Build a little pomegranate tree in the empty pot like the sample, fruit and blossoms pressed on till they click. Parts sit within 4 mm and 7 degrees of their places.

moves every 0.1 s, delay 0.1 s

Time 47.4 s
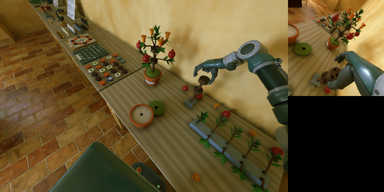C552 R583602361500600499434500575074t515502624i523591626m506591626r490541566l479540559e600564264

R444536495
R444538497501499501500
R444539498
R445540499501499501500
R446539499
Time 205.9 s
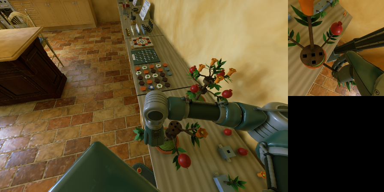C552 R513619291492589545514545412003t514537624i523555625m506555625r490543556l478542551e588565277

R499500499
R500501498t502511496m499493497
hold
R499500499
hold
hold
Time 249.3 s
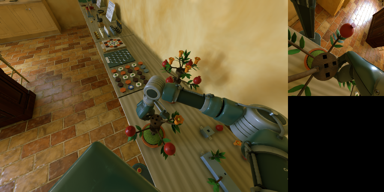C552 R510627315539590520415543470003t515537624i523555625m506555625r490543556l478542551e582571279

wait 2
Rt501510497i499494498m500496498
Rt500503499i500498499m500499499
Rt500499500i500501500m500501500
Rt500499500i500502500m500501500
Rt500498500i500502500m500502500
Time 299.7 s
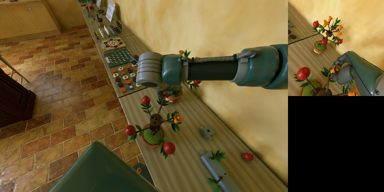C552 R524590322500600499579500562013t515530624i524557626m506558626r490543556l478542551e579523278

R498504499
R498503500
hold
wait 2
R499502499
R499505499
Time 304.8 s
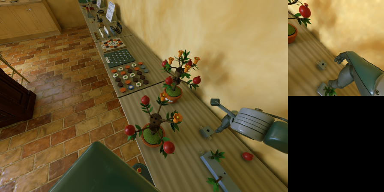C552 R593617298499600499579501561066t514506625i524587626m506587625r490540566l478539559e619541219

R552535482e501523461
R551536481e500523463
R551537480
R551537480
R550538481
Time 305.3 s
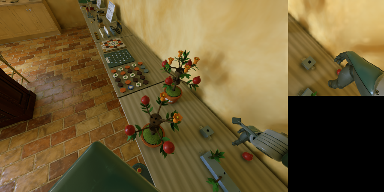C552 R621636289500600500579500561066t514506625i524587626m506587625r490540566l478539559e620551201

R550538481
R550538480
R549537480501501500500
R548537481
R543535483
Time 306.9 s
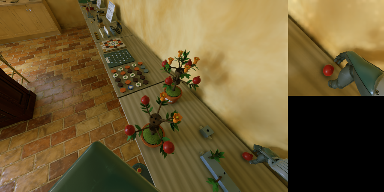C552 R663674273500600500580500560066t514506625i524587626m506587625r490540566l478539559e619567205

R500523507
R499521503500501499500
R499516500
R498510499
R499504499
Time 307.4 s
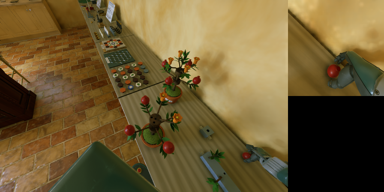C552 R664684275500600500580500560066t514506625i524587626m506587625r490540566l478539559e617575211

hold
hold
R498499500
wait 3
R498498500
hold
hold
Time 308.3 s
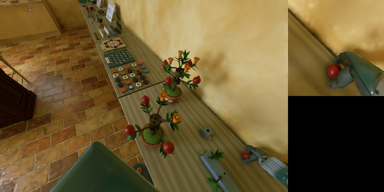C552 R664685275500600500580500560066t514506625i524587626m506587625r490540566l478539559e617576211

hold
Rt501503500i500497500m500495500
hold
Rm501495500
Rt500503500i500497500m501495500
Rm500495500
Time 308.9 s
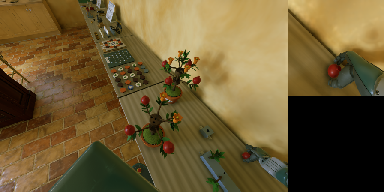C552 R664685275500600500580500560059t515509625i524584626m506581625r490540566l478539559e617576211

Rt500503500i500496500m500495500
Rt500503500i500496500m500495500
Rt500503500i500495500m500495500
Rt500504500i500494500m500495500
Rt500504500i500494500m500495500
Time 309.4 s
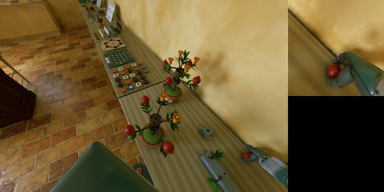C552 R664685275500600500580500560048t515513625i524578626m506573625r490540566l478539559e617576211

Rt500500499i500493500m500499500
Ri500493499
Ri500493499
Rt500507500i499497499m500496499
Rt501517499i499495499m500493498r500500498l501500498
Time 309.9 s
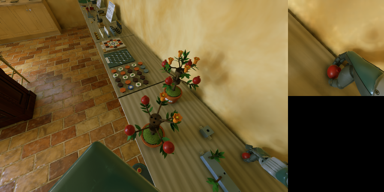C552 R664685275500600500580500560044t515511624i524570626m506572626r490540566l478539559e617576211

Rt502524497i498492498m500490497r500500497
Ri499490498l501500497
R498498500t501515498i499492499m499493498r500500497
R498492500r500500497l500500498
R499485499l500500498e504487499
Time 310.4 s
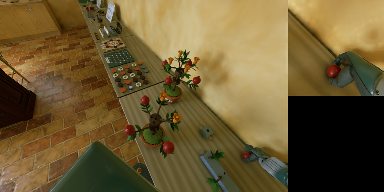C552 R664685276500600500580500560041t515515625i524571626m506571625r490540562l479539556e617576211

R499484499i499492498m500493498r500500497l500501498
R499490499
Rr500501497l500501498
hold
hold
R492489501r500501499l500501498
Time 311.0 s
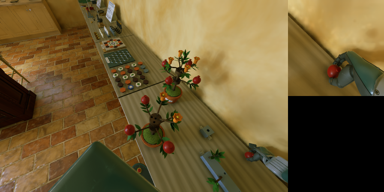C552 R664680276500600500580500560041t515515625i524570626m506571625r490541558l478541553e618571210

R484479504
R469470509500501500500
R456469513499502500500r499501499
R447466517499503501500t501516497e501486490
R446465518499503501500t501518497i499491498m500492497e502486498
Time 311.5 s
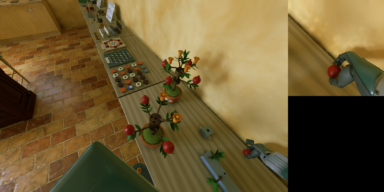C552 R653670279500600500581500558041t515515625i524570626m506571625r490542556l478542551e619566204

R445465519500504501500t501520497i499490498m500491497
R445466517500504501500t501521496m500490497
R445465517500504501500i498490497
R445465517499504501500e502492515
R445465518499504501500e502491523
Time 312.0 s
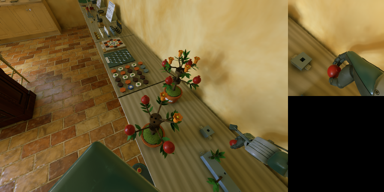C552 R629654287499600500585501553041t515515624i524570626m506570625r490543556l478542551e620561204

R445465518499504501500e501491529
R445465518499504501500
R445465518499504501500
R445465518499504501500
R445465518500504501500e493490546
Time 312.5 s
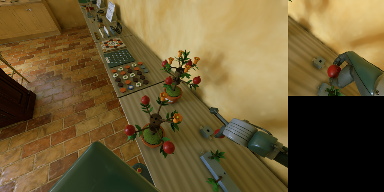C552 R602637296498600499588502547041t515515624i524570625m506570625r490543556l478542551e620558219

R445465518500504501500
R445465517499504501500
R445465517499504501500
R446465517500504501500
R446466517500504501500
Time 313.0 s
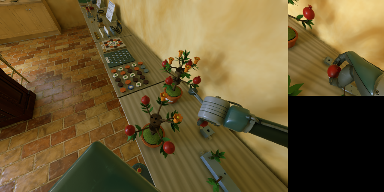C552 R572617305496600499592504540041t515515624i524570625m506570625r490543556l478542551e614553244

R448468517500503501500e462439550
R453476515499502500500e463435542
R462485512e466453531
R475503506t502518497i499492498m500492497e479486519
R490512504t502520496i499491498m500491497e489494510
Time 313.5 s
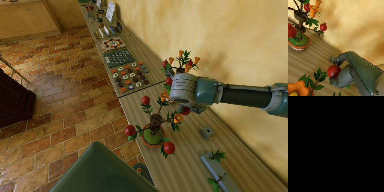C552 R549604313496600499593505536041t515515624i524570625m506570625r490543556l478542551e597535267

R498511501t501515498i499493499m500493498
R499505499
R499500499
hold
hold
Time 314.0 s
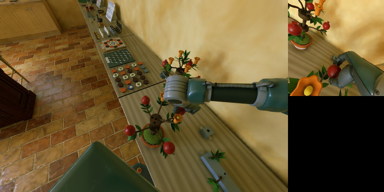C552 R546608314495600499593505536041t515514624i524571626m506570625r490543556l478542551e594533270

R498501502
R497503503500500501500
R497504503
R498504501
R498505500
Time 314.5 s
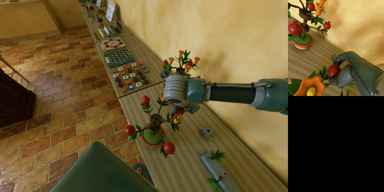C552 R546609315494600498593506536041t515514624i524571626m506570625r490543556l478542551e594534270

R498505499
R498505499
R498504499
R498503500
hold
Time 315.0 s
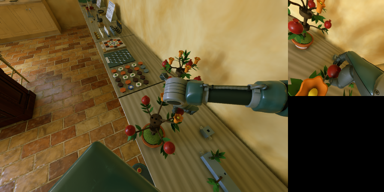C552 R546611315494600498593506536041t515514624i524571626m506570625r490543556l478542551e594536271

hold
hold
R499502499
R498505499
R498507499
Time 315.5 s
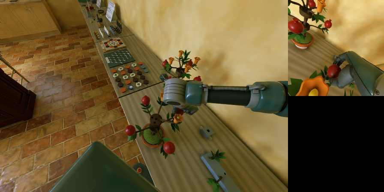C552 R546612315494600499593506536041t515514624i524571626m506570625r490543556l478542551e594536271

R498507500
R498506500t501516498
R497506499t501518497i499491498m499491497
R497504499t501520497i499490498m499490497
Rt501520496
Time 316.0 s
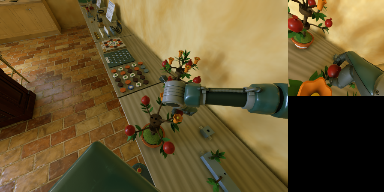C552 R546614315494600499593506536041t515515624i524571626m506571625r490543556l478542551e593538271

R497500499
R497497499i499489497m500489496
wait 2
Rt501514498i499493499m500493498
Rt501516498
R498500499t501515498
Rt500507499i500496499m500496499
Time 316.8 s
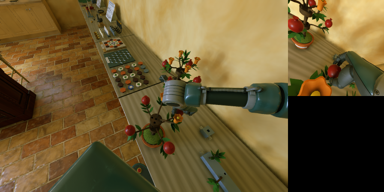C552 R546614315494600499593506536041t515515624i524571625m506571625r490543556l478542551e594538271

Rt500499500i500499500m500499500
Ri500501500m500501500
Rt500499500i500502500m500501500
Rt500498500i500502500m500502500
Rt500497500i500502500m500503500
Rt500493500i500511500m500511500r500500503l500499503
Rt500496500r500499504
Rt500499500i499508500r500498507l501498506
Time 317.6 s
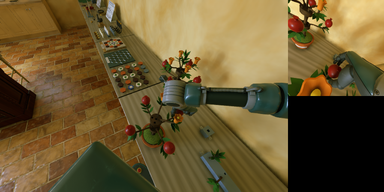C552 R546614315494600498593506536056t515508624i524579626m506580625r490542558l478541552e594538271

Rl500499504
R499494500m500501500r500500503l500500503
R499484500r500500502l500500502
R500476500r500500502
R500474500e500482494
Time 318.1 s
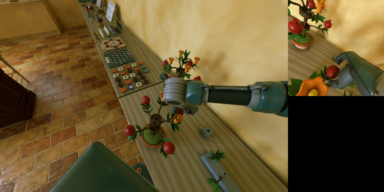C552 R546611315494600498593506536061t515509624i523584626m506584625r490541564l478540557e594536271

R500479500r500500502l501500501e500485495
hold
R498497500
Rl500499501
hold
hold
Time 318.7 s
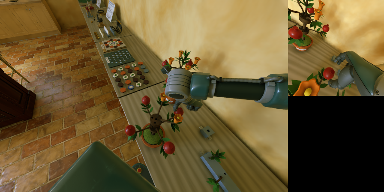C552 R546603315494600499593506536061t515509624i523584626m506584625r490541566l479539559e594531269

hold
R498500499
R498501499
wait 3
R507495493500502500500
R517491486500504499500
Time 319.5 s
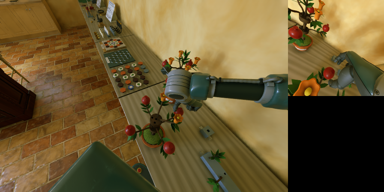C552 R546604315494600499593506536061t515509624i523584626m506584625r490541566l478539560e594531269

R528486477500510499500e519490474
R534485472500515499500e516478469
R539487469500519498500e518479465
R540491468500520498500e519489464
R541501468499521498500e518493465
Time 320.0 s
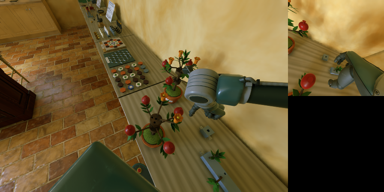C552 R563597303496600500599504514061t515509624i523584626m506584625r490541566l478539560e602524256

R541510468499521498500e516495467
R539518469499521498500e515502471
R536524471500520498500e516512474
R533526474499519498500
R529525477499516498500
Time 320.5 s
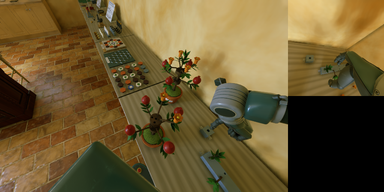C552 R583605287498600501598502478061t515509624i523584626m506584625r490541566l478539560e611524240

R523521481499511498500e512520481
R517517485500506499500
R509510491500503499500
hold
hold
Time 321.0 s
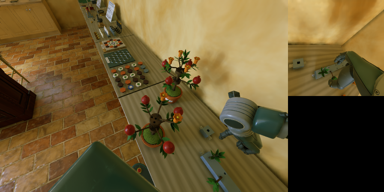C552 R593613280500600500593500464061t515509624i523584626m506584625r490541566l478539560e615532232

hold
hold
R499500499
B499500500
B492502501
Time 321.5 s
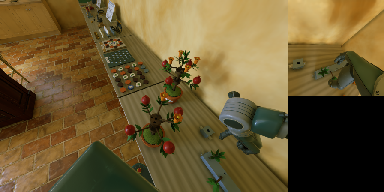C552 R593613280500600500593500464061t515509624i523584626m506584625r490541566l478539560e616532232

B479504501
B463507500
B450509500
B442511500
B440511500
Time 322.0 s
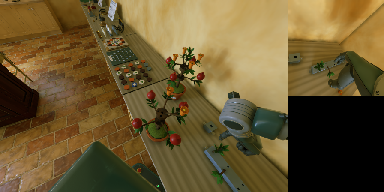C552 R592613279500600500593500464061t515509624i523584626m506584625r490541566l478539560e614532230

B442511500
B450509500
B462507501
B477504500
hold
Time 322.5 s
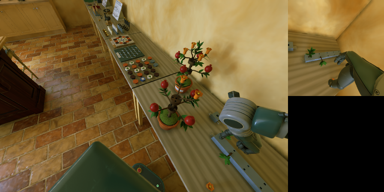C552 R594613281501600500593500464061t515509624i523584626m506584625r490541566l478539560e618532234

hold
hold
hold
hold
hold
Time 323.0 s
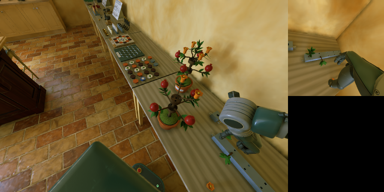C552 R593614280500600500593500464061t515509624i523584626m506584625r490541566l478539560e615532231

hold
hold
hold
hold
R507504494t500502500m500499500
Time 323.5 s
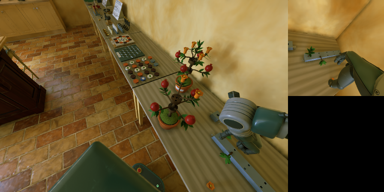C552 R593613280500600500593500464061t515509624i523584626m506584625r490541566l478539560e616532232

R516510487500501500500t500508500i500494499m500493500
R528517478500504501500t500513500i500489499m500488500
R535522473500508502500t500512500i500488500m500488500
R540525471500511503500t500510500i500488500m500488500e509524452
R541526470500513503500t500509500i500489500m500493500e506525453
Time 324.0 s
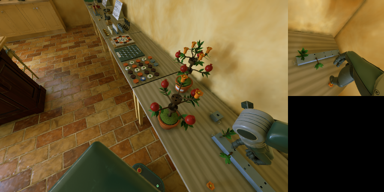C552 R606621271498600500590502457036t515521624i523573625m506572625r490541566l478539560e619537220

R542526469500514504500t500508500i500495500m500495500e502526455
R541526469500514503500t500503500i500496500m500496500e499523461
R541527468500514503500i500501500m501500500e498521462
R540526467501514503500t500504499i500497499m500497499r500500499l501500499e496518466
R539526464501514504500t500501500i500499500m500499500l501500500
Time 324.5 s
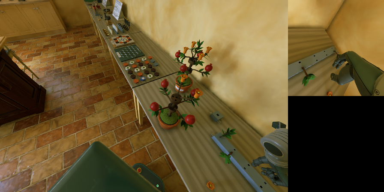C552 R627635256491600501577507437021t515528624i524565625m506565625r490541566l478539560e620549199

R537526463501514503500t500504499i500498500m500497499
R537524462501514503500t501511497i499495499m500495498r500500497l500501498
R535525461501514503500t500502500i500499500m500499500r500499500l500501500
R534525460502514503500t500505499i500498499m500498499r500500499l500500499
R533525459502513503500t499493502i501503501m500503502r500500502l500500501
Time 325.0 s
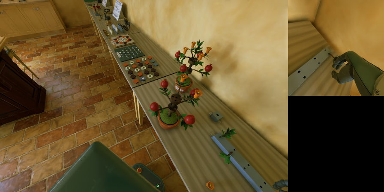C552 R646648237485599506559513420010t515536623i523561625m506561624r490540565l479540559e617554188

R532524458501511502500m500503501
R530524459501509502500
R525524466501506501500
R518524475
R508523487
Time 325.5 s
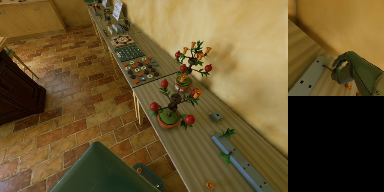C552 R660660219482598511545518412018t515530624i524563625m506563625r490540566l478539559e616558185

R501519495
R497511499
hold
hold
hold
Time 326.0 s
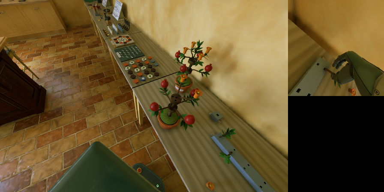C552 R662668216483598511545517412018t515530624i524563625m506563625r490540566l478539559e616560187

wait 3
R499498500
hold
R499498500
hold
hold
R496507500
R494515501
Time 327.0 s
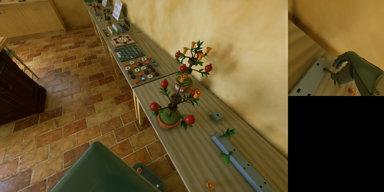C552 R663668216483598511545517412018t515530624i524563625m506563625r490540566l478539559e616560188

R493518501
R495514502
R496510500500501500500
R497506501
R498503500
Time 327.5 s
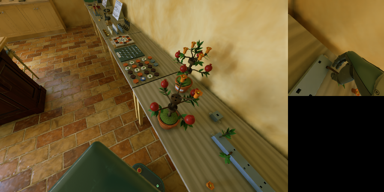C552 R661675216483598511544517412018t515530624i524563625m506563625r490540566l478539559e617564191

hold
hold
hold
Rt500505500i500495500m500495500
hold
Rt500505500i500495500m500495500
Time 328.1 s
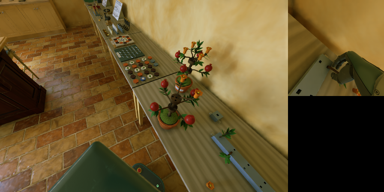C552 R661676217483598511544517412014t515532624i524561626m506561625r490540566l478539559e617564192

R498500499t500505500i500494500m500495500
Rt500504500i500495500m500495500
Rt501500500i499499500m500495500
Rt500502499i499498499m500499499
Rt501508497i499495498m500498498r500500499
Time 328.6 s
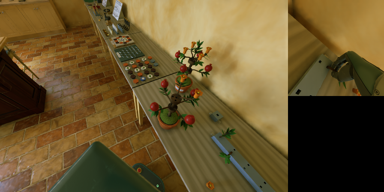C552 R661676216483598511544517412006t515535625i524556626m506555626r490540566l478539559e617564192

Rt501514496i499493498m500496498r500500497l500500498
Rt501516494i498491497m500494497l501500497
Rt501515495r500500497
Rm499493497r500500497l501501498
Rl501500498
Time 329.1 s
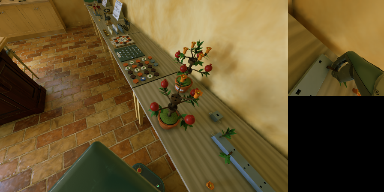C552 R661676216483598511544517412003t515537624i524555626m507555625r490540563l479540556e617564192

Rr500500497l500500498
hold
R498498500r500501497l500500498
R498497500
R498495500r500501498l500501498
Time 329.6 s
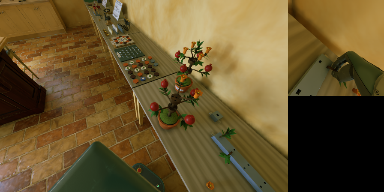C552 R661676216483598511544517412003t515537624i524555626m506555625r490541559l479540553e617564192

R498491500
R498486500
R499483500r500501499l500501499
R498482500
R498488499
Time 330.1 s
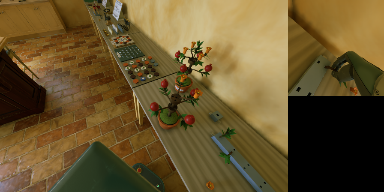C552 R661671217483598511544517412003t515537624i524555626m506555625r490542557l478541552e617562189

Rt501514495r499501499
R499499500
hold
hold
R497488505
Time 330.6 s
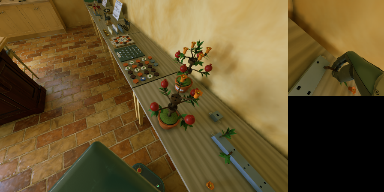C552 R661669217483598511544517412003t514537624i523555626m506555625r489543556l478542551e616561187

R494477512500498500500
R490468526501494500500
R486466538500489500500e502489503
R485465544500483500500
R486466543500477500500
